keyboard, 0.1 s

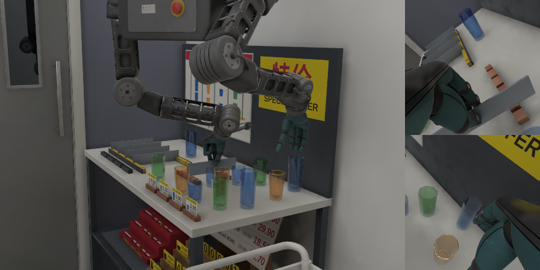R 272 330 1404, -24 97 0, 56 14 82, 96, tips 15 -12 123, 21 106 124, 4 106 125, -13 107 122. L 51 447 1636, -3 100 6, 51 7 -86, 0, tips 16 -41 124, 24 -53 125, 7 -53 125, -10 -42 56. Base. Camera 519, 0 20 98, 100 -1 0

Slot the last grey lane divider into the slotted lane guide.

L> r3 w4
